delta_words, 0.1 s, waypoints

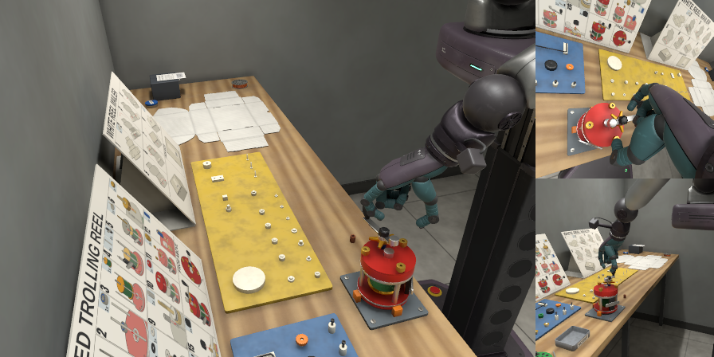R 208 439 560, 9 100 -3, -94 9 33, 33, tips 16 13 115, 15 78 110, 7 44 74, -10 41 66, -22 39 59. Base. Camera 614, -1 53 85, 100 3 0

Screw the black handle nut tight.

R left 2 down 2 away 6 tipaway 1 ccw 15 tipleft 1 close 12t500509492i501490498m500499500r500500499l500500500 B500500500
